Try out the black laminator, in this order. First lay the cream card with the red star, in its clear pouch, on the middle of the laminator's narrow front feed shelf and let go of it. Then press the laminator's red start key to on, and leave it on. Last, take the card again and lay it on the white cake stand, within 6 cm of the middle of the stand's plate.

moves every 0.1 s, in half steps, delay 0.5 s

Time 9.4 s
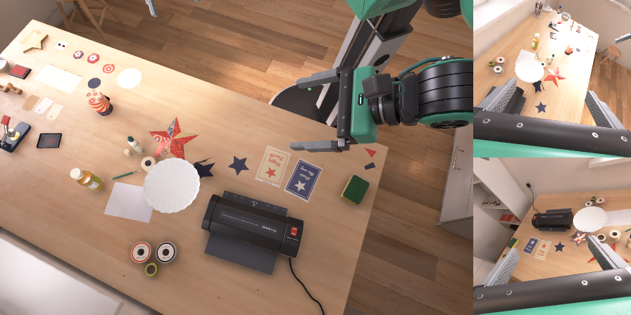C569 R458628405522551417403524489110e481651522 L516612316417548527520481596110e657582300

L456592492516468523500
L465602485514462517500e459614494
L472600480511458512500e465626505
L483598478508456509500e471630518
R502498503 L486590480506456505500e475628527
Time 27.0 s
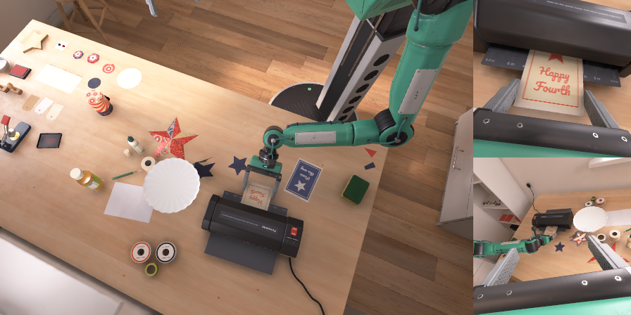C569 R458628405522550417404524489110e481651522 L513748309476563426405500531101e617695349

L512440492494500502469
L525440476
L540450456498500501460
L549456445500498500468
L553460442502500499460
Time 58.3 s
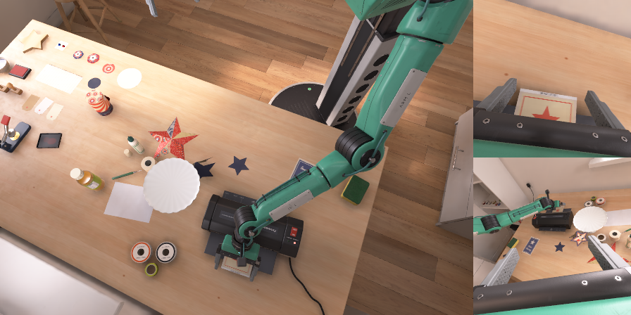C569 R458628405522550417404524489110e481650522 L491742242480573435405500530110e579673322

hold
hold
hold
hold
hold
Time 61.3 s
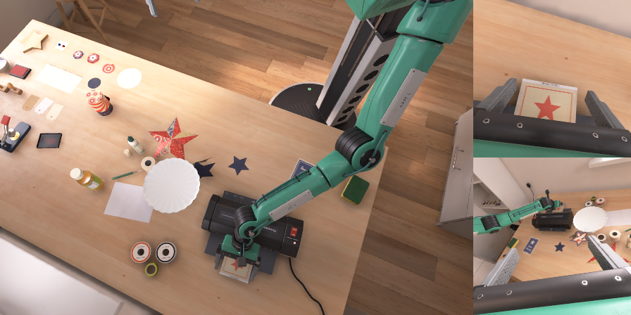C569 R458628405522550417404524489110e481650522 L491742242480573435405500530110e579673322

hold
hold
hold
L501508502
L504518502
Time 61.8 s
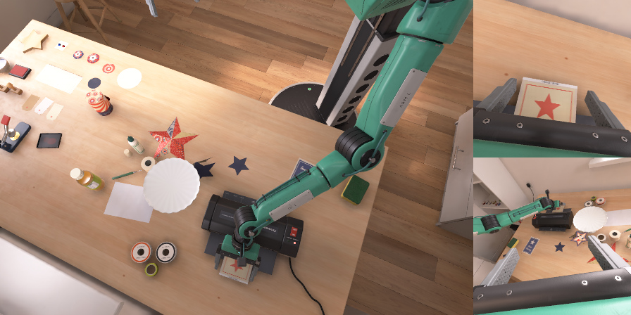C569 R458628405522550417404524489110e481650522 L491742242480573435405500530110e579673322

L504522502502500499500
L504520502
L502510503
hold
hold
L501496502501502502486
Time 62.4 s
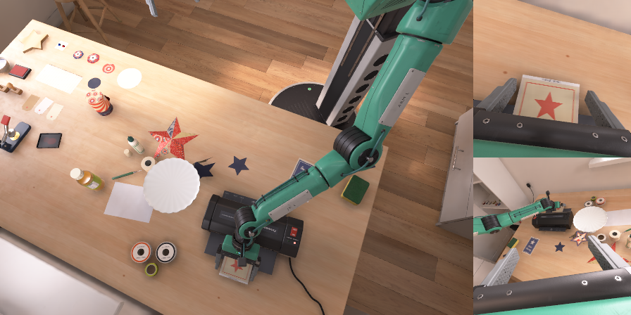C569 R458628405522550417404524489110e481650522 L491747241480574436405500530110e577673323

hold
L504498502500500500500
L502498503
L502498503500500500496
hold
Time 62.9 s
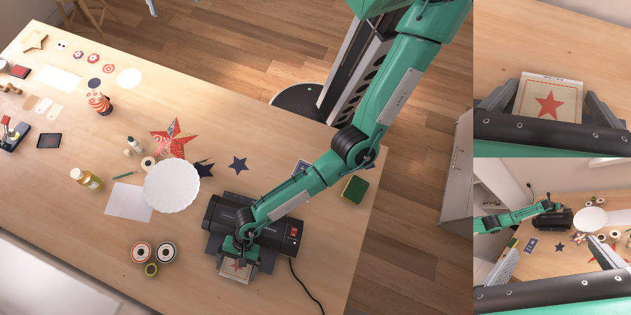C569 R458628405522550417404524489110e481650522 L491748242479574436405500531100e576673324

hold
L498492489496500501500
L494484477491500501500
L490472471486500505500
L491460470485500506500
L493440478486500505500
L494424495488500503500
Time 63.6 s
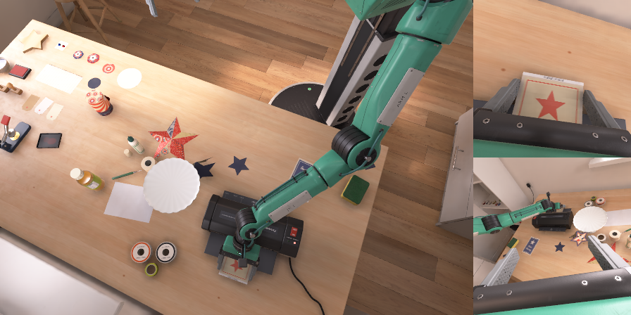C569 R458628405522550417404524489110e481650522 L491747241479573435405500531099e576673323

L491418516494504502500
L483418531502506499500e523502491
L479420536505506497500
L473426542506508498500
L462448550504512499500
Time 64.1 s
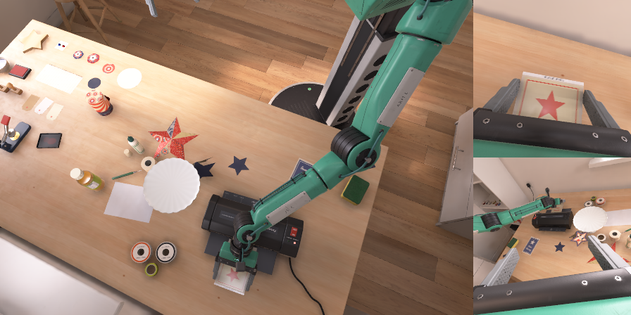C569 R458628405522550417404524489110e481650522 L488735234476564427405500531099e578671321

L450474558503516498500
L441490567503518498500
L438496569503520498500
L436498573503520498500
L436498570503520498500
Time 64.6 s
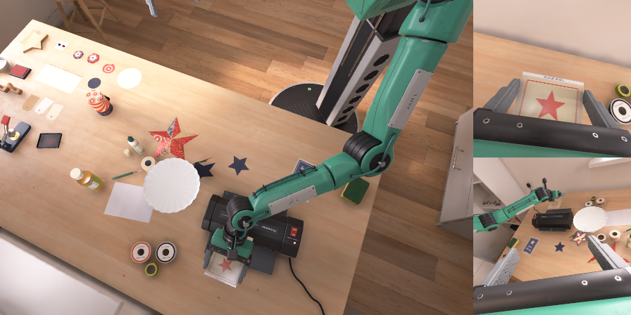C569 R458628405522550417404524489110e481650522 L481716245472567431408500538099e583671318

L438498572503520498500e458502527
L436498570503520498500
L438500572503520498500
L436498570503520498500
L438498569504520499500
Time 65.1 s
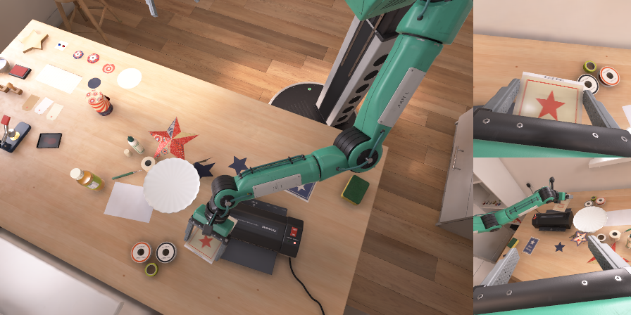C569 R458628405522550417404524489110e481650522 L464716263462570439416501554099e575671322

L439498571504520499500
L439498571503522498500
L441500569502520499500
L445508564502514499500
L452514557502508499500
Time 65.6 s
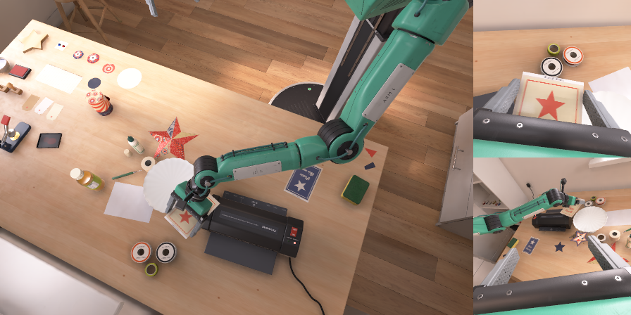C569 R458628405522550417404524489110e481650522 L446716282453573450428501569099e564670329

L463516545500504500500
L472518536
L479514526
L485508520
L495504511
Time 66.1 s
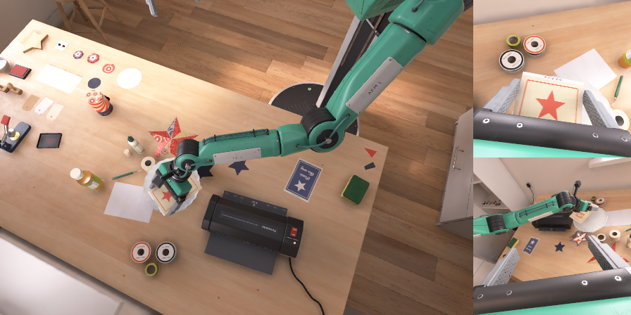C569 R458628405522550417404524489110e481650522 L430718300447574459439500579099e551667337

L501500504
hold
hold
hold
hold
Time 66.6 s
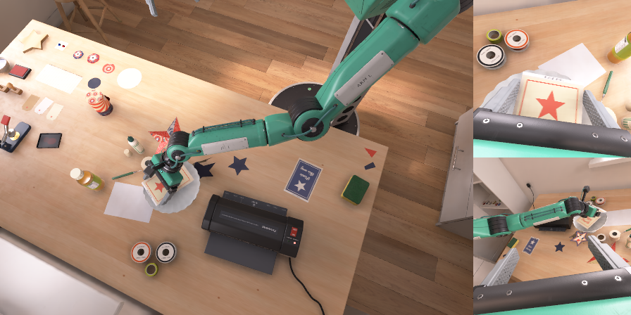C569 R458628406522550416404524489110e481650522 L424722307447574459439501580099e545665343

hold
hold
L504498499
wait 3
L504498499
L508500497
L509504496
L508506494
L508506494
L508506497
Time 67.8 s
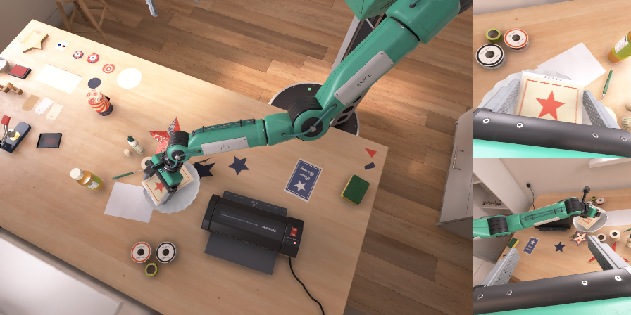C569 R458628406522550417404524489110e481650522 L425722307447574459439500580099e545665343

L506508498
L504508499
L503508501
L503508501
L504508502
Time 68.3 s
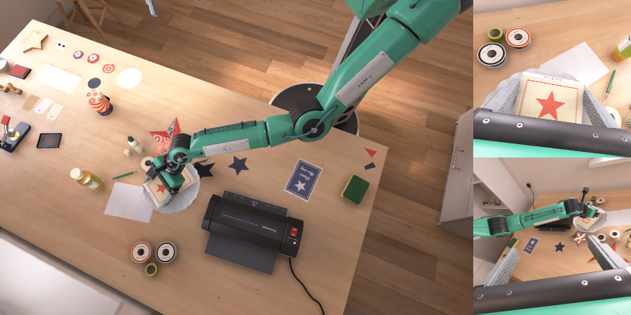C569 R458628406522550417404524489110e481650522 L426724305447574459439500580099e547666342

L503498501
hold
hold
hold
hold
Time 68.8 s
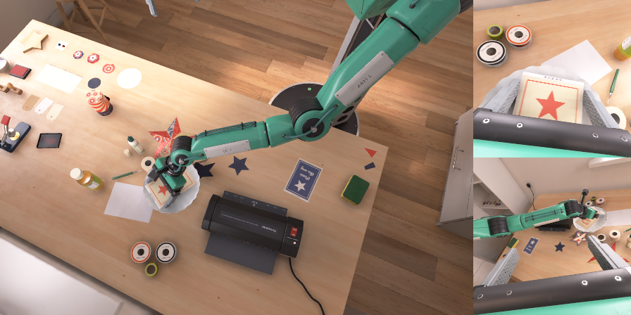C569 R458628406522550416403524489110e481650522 L426726305446574459439500580099e546666343

hold
L504498502500500500511
L504496502
hold
hold
L504490502
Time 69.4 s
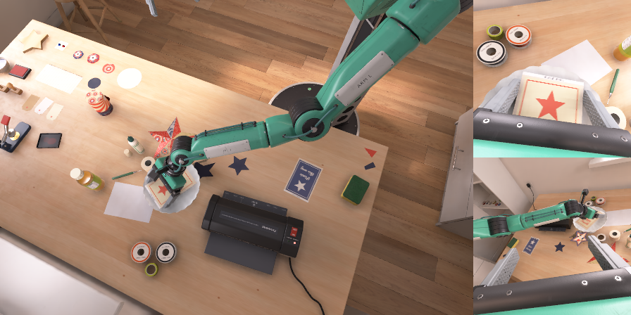C569 R458628406522550416404524489110e481650522 L426726305447574459439500580099e546666343

L507474503
L511454505
L519434514
L533426523
L548428535
L554432540
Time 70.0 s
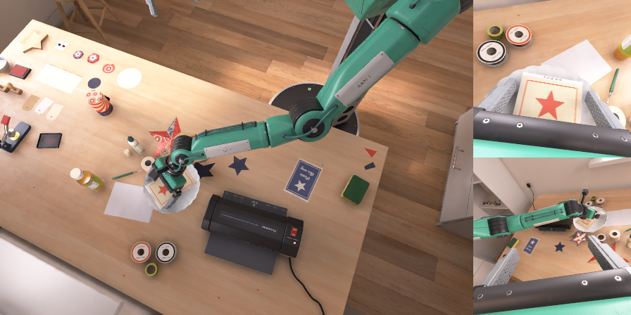C569 R458628406522550416404524489110e481650522 L427724305447574459439500580110e547667341

L554436540
L548444535
L538458527502500499500
L524472517
L510486508e499504506
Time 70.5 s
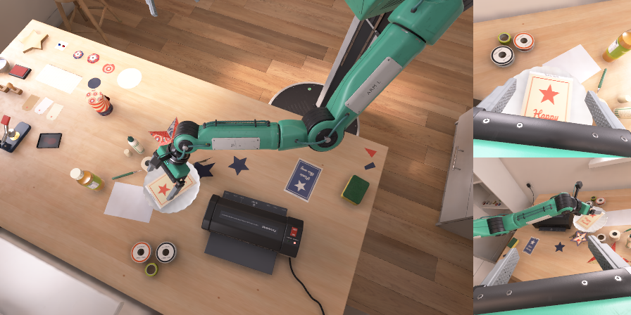C569 R458628406522550416404524489110e481650523 L435708311447574459440501580110e559671334

L504496502
hold
hold
hold
hold
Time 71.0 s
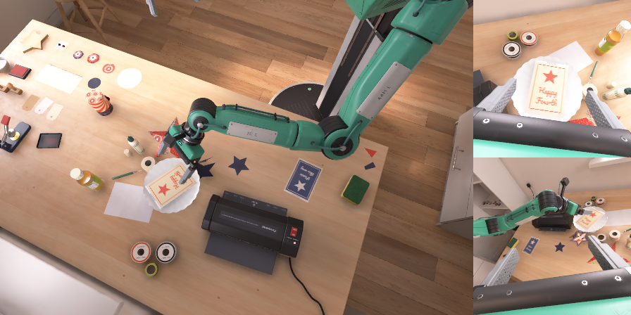C569 R458628405522550417404524489110e481650522 L444696318447574460440500580110e565673332

hold
hold
hold
hold
hold
